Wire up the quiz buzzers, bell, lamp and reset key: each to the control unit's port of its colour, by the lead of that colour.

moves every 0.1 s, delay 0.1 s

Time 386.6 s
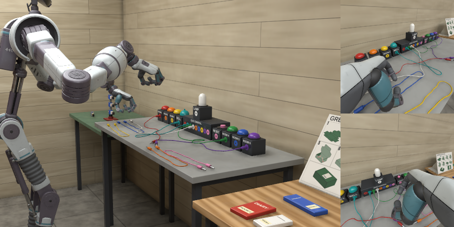C510 R477567814510588546598500478010t524537633i526580635m509554592e405554692 L431619907507588454401500485010t525464633i526420636m508446593e293576970

L501500499 B500481500
B500478500
R500500499 B499475501
B499473501
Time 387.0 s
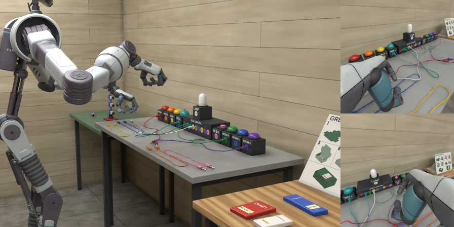C510 R481567807510588546598500479010t524537633i526580635m509554592e408554685 L435619900507588454401500485010t525464633i526420636m508446593e296576964

B500471500
B500468500
B500466500
B500465500
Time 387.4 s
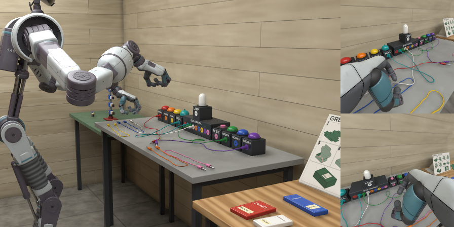C510 R486567796510588546598500479010t524537633i526580635m509554592e414554674 L441619889508588454401500485010t525464633i526420636m508446593e302576953

B500463500
B499462501
B499460501
B500460500
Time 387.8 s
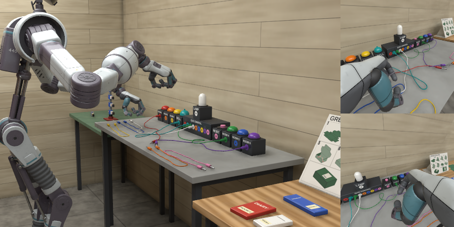C510 R493567782510588546598500479010t524537633i526580635m509554592e421554661 L448619875508588454401500485010t525464633i526420636m508446593e308576939

B500459500
B500459500
B499458501
B499459501
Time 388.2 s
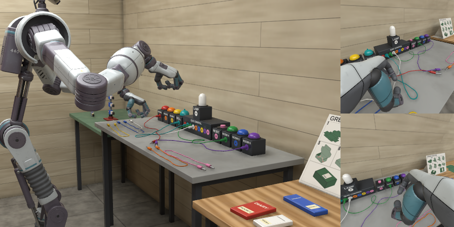C510 R502567765510588546598500479010t524537633i526580635m509554592e431554642 L457619858508588454401500485010t525464633i526420636m508446593e318576920

B500459500
B500460500
B500461500
B499462501
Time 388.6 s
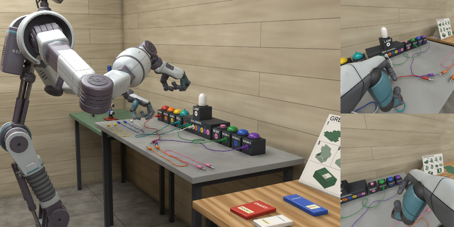C510 R509567752510588546598500479010t524537633i526580635m509554592e436554630 L463619845508588454401500485010t525464633i526420636m508446593e324576909

B500464500
B500465500
B500467500
B499469501
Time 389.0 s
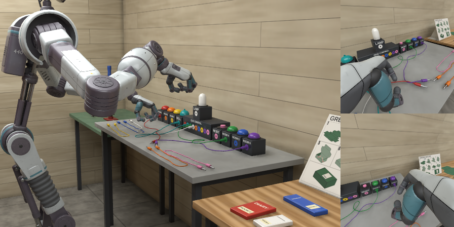C510 R516567738510588546598500479010t524537633i526580635m509554592e443554617 L470619832508588454401500485010t525464633i526420636m508446593e330576895

B499472501
B500474500
B500477500
B500479500
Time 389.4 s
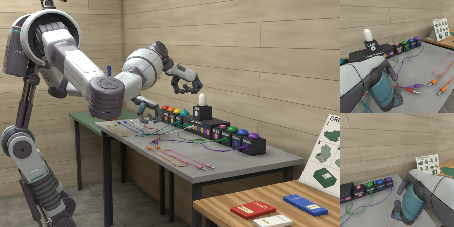C510 R521567727510588546598500479010t524537633i526580635m509554592e450554604 L476619820508588454401500484010t525464633i526420636m508446593e337576882

B500482500
B500485500
B500489500
B500492500
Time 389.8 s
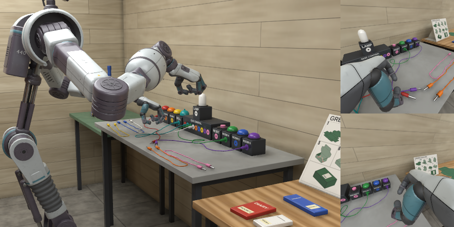C510 R525568721510588546598500479010t524537633i526580635m509554592e453554598 L479619815508588454401500484010t525464633i526420636m508446593e340576876

B500495500
hold
hold
hold
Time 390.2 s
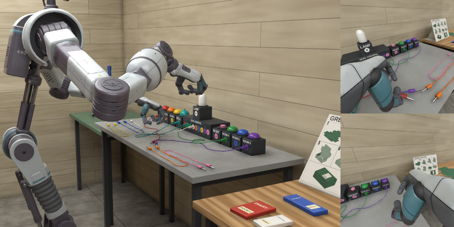C510 R525567720510588546598500479010t524537633i526580635m509554592e454554597 L479619814508588454401500484010t525464633i526420636m508446593e340576875

L502504490500501503500
L505509479499502506500
L509517468499503510500
L510524465499503511500
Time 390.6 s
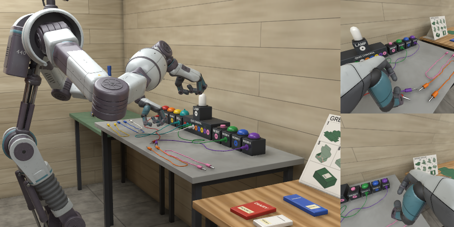C510 R525567721510588546598500479010t524537633i526580635m509554592e454554597 L480623806500588453401492487010t525464633i526420636m508446593e347579872

L507531472499503508500
L503537485499502504500
L500533495
L499525499
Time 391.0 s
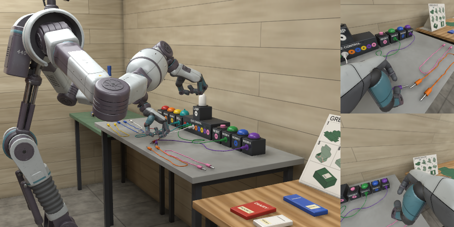C510 R525568720510588546598500479010t524537633i526580635m509554592e454554597 L482635798491587451402484490010t525464633i526420636m508446593e354584867

L500518501
L500515501
L500509500
hold
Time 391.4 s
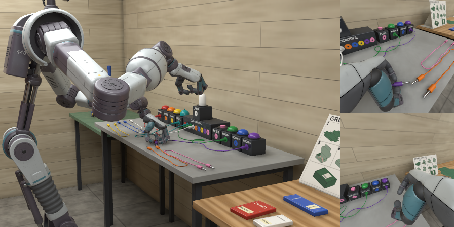C510 R525567721510588546598500479010t524537633i526580635m509554592e454554597 L483642798492587451402485490009t525464633i526421635m508446593e353587865

hold
Lt500499501i500501501
Lt499496501i500503501
Lt500498500i500502500
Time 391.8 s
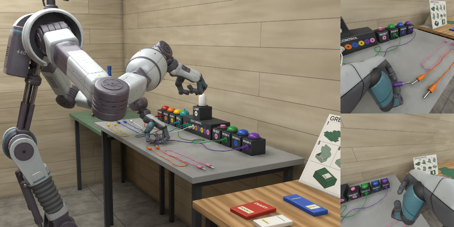C510 R525568721510588546598500479010t524537633i526580635m509554592e454554597 L483642798492587452402486490008t524462634i526423635m508446593e353587865

Lt500495498i500505499m501500497
Lt501492496i501507497m501500496
L499502500500500501500i501507497m500500496
L500501500t501494498i501505498m500500496
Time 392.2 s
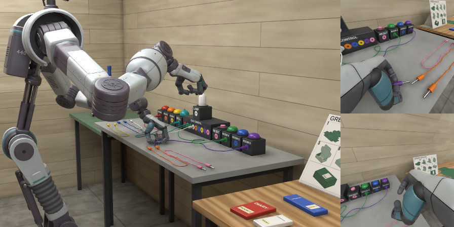C510 R525567721510588546598500479010t524537633i526580635m509554592e454554597 L482643798492587452402485490000t525457631i527427633m509446589e353587865

L505501500501500497500t500496499m500500496
L511502500501500494500t500497500i500503500m500500496
L514502500501500492500t500499500i500502500m500500496e501503497
L514502500501500492500t500499500i500500501m500500496
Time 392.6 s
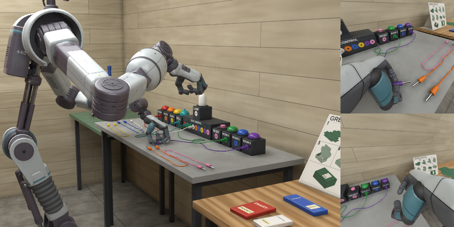C510 R525567721510588546598500479010t524537633i526580635m509554592e454554597 L486643798498588453401492490000t524457632i527428634m509446583e353588864

L509502500t500499500m500499497
Lt499500500i500499500m500499500
Li500499500m500500503
Lm500501505
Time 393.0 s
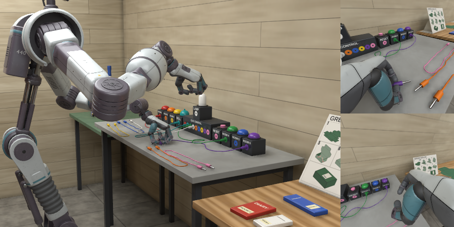C510 R525567720510588546598500479010t524537633i526580635m509554592e454554597 L488643798501588453401496490001t525458632i527427634m509445581e354589863

Lt499496499i500503499
Lt500493498i501506498m500500499
Lt500493497i501506497m500500497
L500501500t499492497i501507497m500500496
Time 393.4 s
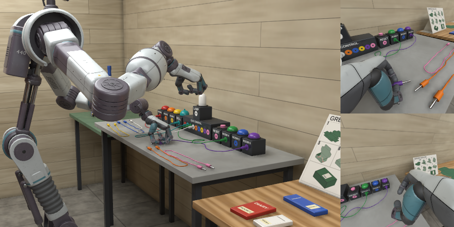C510 R525567720510588546598500479010t524537633i526580635m509554592e454554597 L488643798501588453401496490000t525457632i527428634m509446584e354589863

L500497500m500500497
L500491500499500499500m500499497
L501482500t500492497i501507497
L500476500500500499500t501495498i501505498m500499498
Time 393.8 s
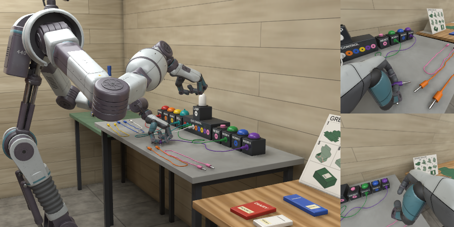C510 R525567721510588546598500479010t524537633i526580635m509554592e454554597 L488641798502588453401496490000t524456632i527428634m509445580e354588863

L500470501500500498500t501498499i501503499
L500466500
L500464500500500499500
L500465500500500499500t500497499
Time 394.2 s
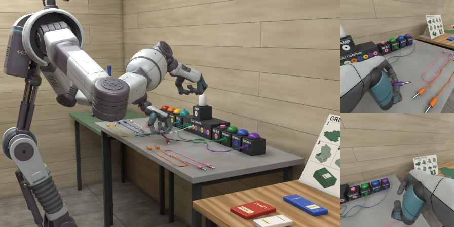C510 R525567721510588546598500479010t524537633i526580635m509554592e454554597 L489628798504588453401498489000t524457633i528428635m509444579e353586866

L500470500500500499500
L500477499500500499500
L500487500
hold
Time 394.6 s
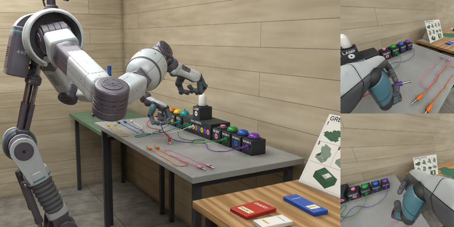C510 R525567721510588546598500479010t524537633i526580635m509554592e454554597 L489616798505588453401500489000t524457633i528428635m509444579e354582869

hold
hold
hold
R506500489 L505499490500499500500e508502497
R512500477 L510499481500498500500
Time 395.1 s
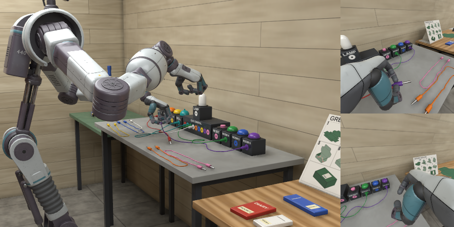C510 R525567721510588546598500479010t524537633i526580635m509554592e454554597 L489616798505588453401500489000t524457633i528428635m509444579e355582869

R518500464 L514498472500497500500t501496499i500504499
R521500458e475491480 L516499468500496500500
R524500454500501500500e472507486 L518498465500496500500
R524502453 L518499465501495500500
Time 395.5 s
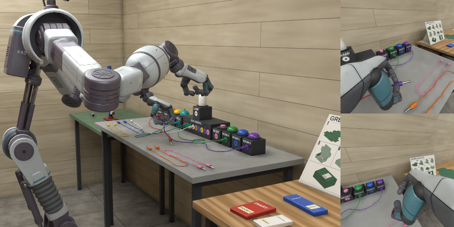C510 R533567706509588546598500479010t524537633i526580635m509554592e444548588 L495615787507588453401500485000t524456633i527429635m509444579e365588861

R521500460 L519497464501495500500
R515501470 L519498464500495500500t501496498i501504497
R508500483 L519498464500496500500i501504498
R503500494 L518498465500496500500e526510473
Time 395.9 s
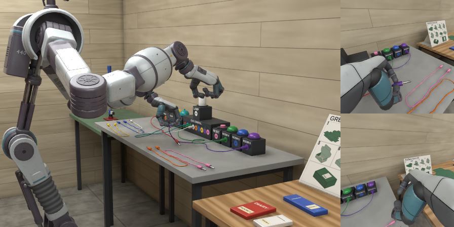C510 R540567692509588546598501479010t524537633i526580635m509554592e438550585 L502614774510588454402500479000t524456633i527429635m509444579e373593852

L516498470501496499500t501495498e522508476
L512498477501496499500t501496499e517506481
L507499487t500497499e509504488
hold
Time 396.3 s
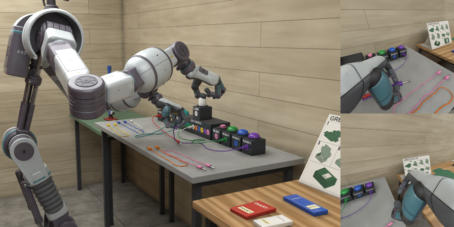C510 R541567690510588546598500479010t524537633i526580635m509554592e437550585 L509613761513588455404500473000t524456633i527428635m509444579e384597841

hold
Lt501497499
hold
L500500499
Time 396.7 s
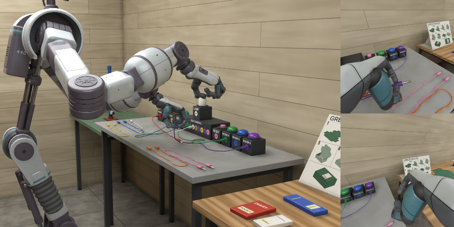C510 R541567691510588546598500479010t524537633i526580635m509554592e437550585 L509613760513588455404500473000t524456633i527429635m509444579e384597841

hold
hold
hold
L509501493500496500500
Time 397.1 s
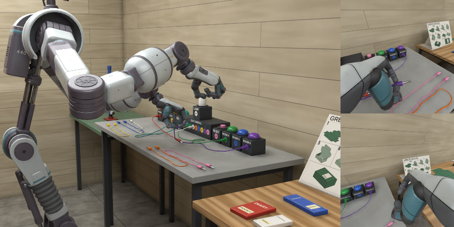C510 R541567690510588546598500479010t524537633i526580635m509554592e437550585 L509613760513588455404500473000t524456633i527429635m509444579e384597840

L519502485500492500500
L529504475500488500500
L535505472500484500500t501495498i501505497e530509455
L534505476500482501500t501494498i501506497e528507454
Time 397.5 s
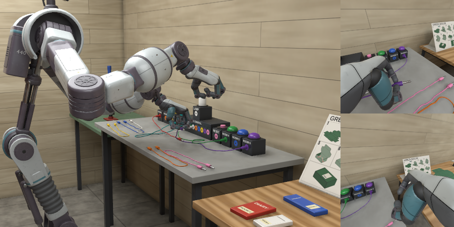C510 R541567691510588546598500478010t524537633i526580635m509554592e437550585 L518614753518588456408500461000t524456633i527429635m509444578e392601827

L529503486500481501500t501493497i501507496e523505458
L522501497499480501500e516504465
L516502505499480501500t501492496i501508495
L512503510499480502500
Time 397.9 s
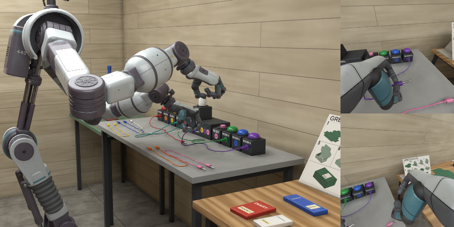C510 R541567690510588546598500478010t524537633i526580635m509554592e437550585 L530616749527588461422497438000t525456633i527429635m509444578e400602812

L510502513499480502500i502509496
L508501515498481502500t501492497
L507501517498481502500e507499484
R500500500 L507501519498480502500e508497487
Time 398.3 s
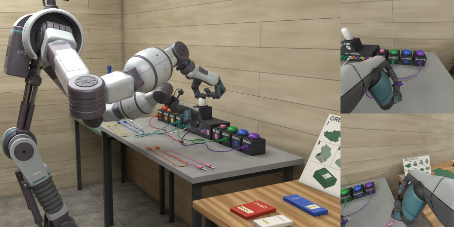C510 R541567690510588546598500478010t524537633i526580635m509554592e437550585 L534616754534588466438493422000t525456633i528429635m509444578e402603805

L507501518497480502500e512494493
L506502518497481502500e514491501
L506501519497481502500e515488506
L505500520497481502500e515486507
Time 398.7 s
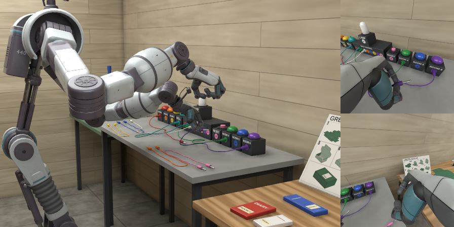C510 R541568690510588546598500478010t524537633i526580635m509554592e437550585 L537617762540587472463487408000t525456633i528429635m509444578e406601803

L504501521496481501500e514487508
L503502523496482501500e512489508
L502502525496482501500e509492502
L501502527495482501500t501493497i501508495e507494502
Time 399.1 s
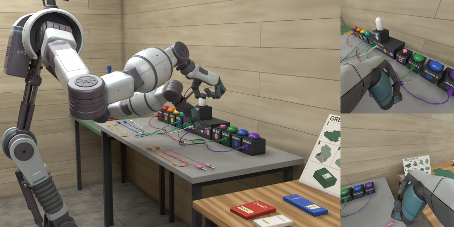C510 R541567690510588546598500478010t524537633i526580635m509554592e437550585 L539618772546586479492480402000t525456633i528429635m509444578e412596806

L499502529494481501500t501492497e506492509
L496504534494482501500i501509495e502495511
L493504539493482501500e496500509
L489506542492483501500e490505508
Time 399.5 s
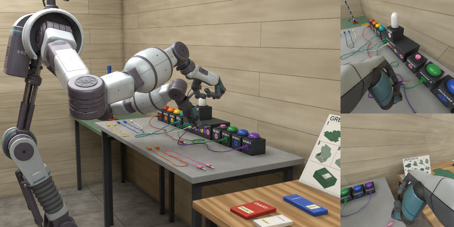C510 R541567690510588546598500479010t524537633i526580635m509554592e437550585 L538618785550585484518472406000t525456633i527429635m509444578e412594810

L488507544492483500500e488507509
L488507547492484499500e486507510
L489510547493485498500i502508495e486507510
L493512542495488498500i502509495e489505510
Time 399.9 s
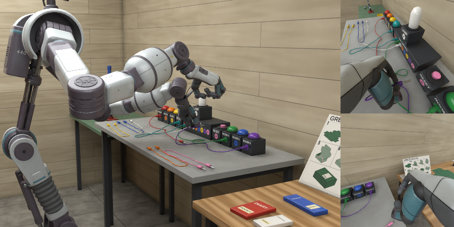C510 R541567690510588546598500479010t524537633i526580635m509554592e437550585 L534621802553583486537462415000t525456633i527429635m509444578e408596813

L497516535497492499500e493502509
L502518530498495500500t500493497i501508495
L505518526t500496499i501505497
L504519522
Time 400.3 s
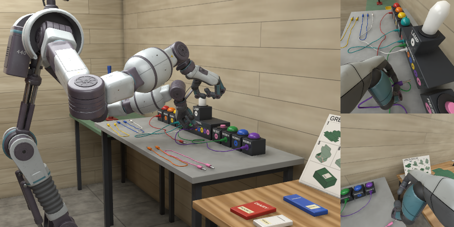C510 R541567690510588546598500479010t524537633i526580635m509554592e437550585 L532627817556582488547456423000t525456633i527429635m509444578e405597816

L503516518t500495498
L502508511t500494497i501507496
L501502504t500495498i500506497
Lt500497499i500504497
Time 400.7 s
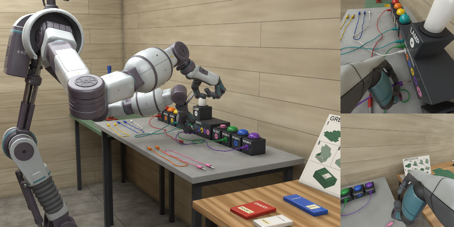C510 R541567690510588546598500478010t524537633i526580635m509554592e437550585 L534633825556582488547456424000t525456633i527429635m509444578e404597818

Li501504497
L501500500
L505501501501501499500
L510501503501502498500
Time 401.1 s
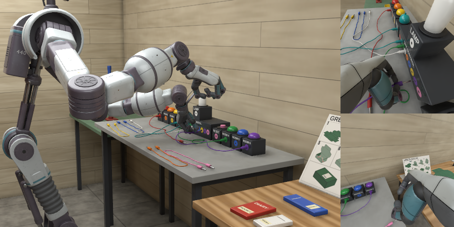C510 R541567690510588546598500479010t524537633i526580635m509554592e437550585 L534633825556582488547456424000t524456634i527429635m509444578e404597818

L511501504501502499500
L509500504
L504500502
hold
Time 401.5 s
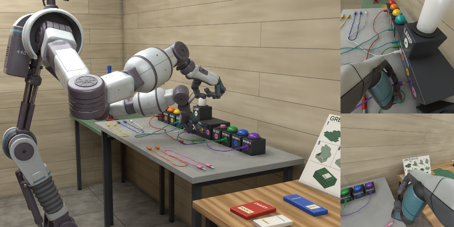C510 R541567690510588546598500478010t524537633i526580635m509554592e437550585 L538634827557581488545457422000t524456634i527429635m509444578e407595818

L500499500
hold
hold
L504500502t500495498i501506497m500500501
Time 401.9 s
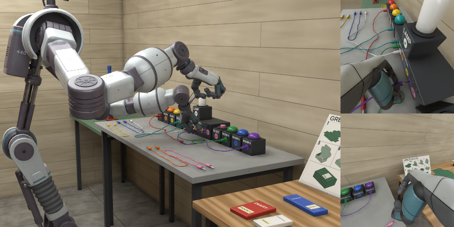C510 R541567690510588546598500479010t524537633i526580635m509554592e437550585 L538634827557581488545456422000t524457634i527429635m509444578e407595818

L508500504t501491496i502509495m500500502
L510500505t501489495i502512494m500500501e508493503
L509500504t501492496i502509495
Lt501498499i500503498m500500499
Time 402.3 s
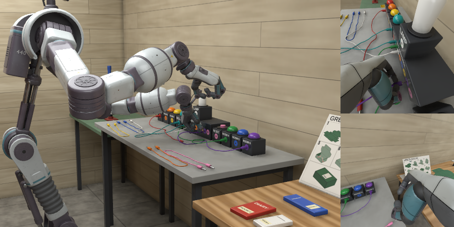C510 R541567690510588546598500478010t524537633i526580635m509554592e437550585 L541634828557581488545456422000t523456633i527429635m509444580e409593819

L504500502t501501501i500500499
Lt501502501i500499500
Li500499500
Lt501502500i500499500
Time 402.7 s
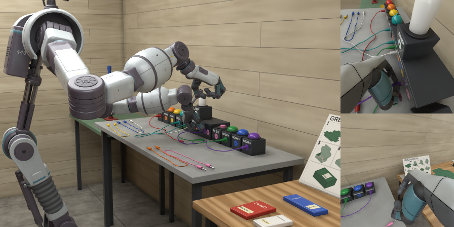C510 R541567690510588546598500479010t524537633i526580635m509554592e437550585 L542634829557581488545456422001t524458634i527427635m509444579e410593819

Lt501504500i500497500
Lt500507500i499493500m500501504
Lt500505500m500501508
Lm500502509
L499500499t500500499m500500507
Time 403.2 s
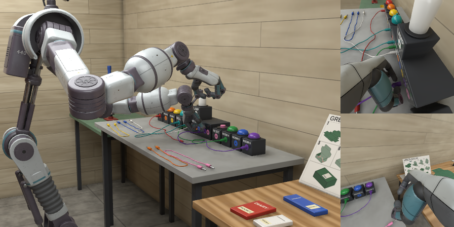C510 R541567690510588546598500479010t524537633i526580635m509554592e437550585 L542634829557581488545456422010t524464634i526421635m509446585e410593819

L495501497t500499500m500500505
L490503495m500499504
L487504493
L487504494
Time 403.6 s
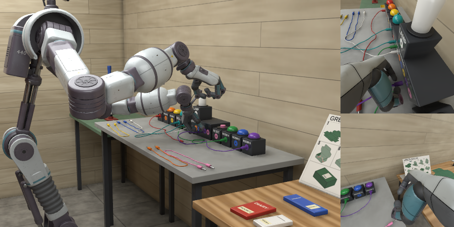C510 R541567690510588546598500479010t524537633i526580635m509554592e437550585 L540634827557581488545457422010t524463633i526420635m509446592e407595818

L493502496
hold
hold
Lt500497500i501503501
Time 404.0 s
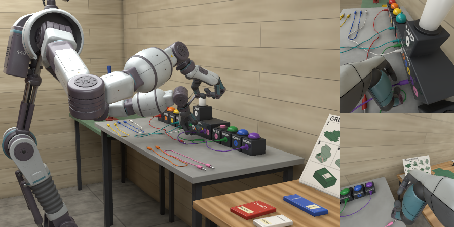C510 R541567690510588546598500479010t524537633i526580635m509554592e437550585 L537635826557581488545456422010t524463634i526420635m509445593e405596818

Lt500496500i501504501
Lt500496500i501505500
Lt500497500i500506500
Lt500497500i500505500
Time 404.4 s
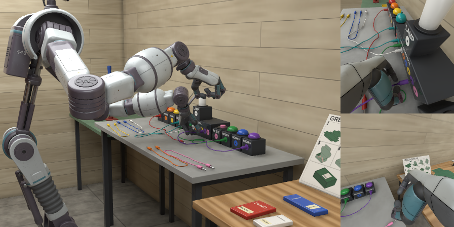C510 R541567690510588546598500479010t524537633i526580635m509554592e437550585 L537635826557581488545456422003t524459634i527425636m509445593e405596818

Li500505500
Lt500497500i501505500
Lt500496500i501505500
Lt500496500i501505500
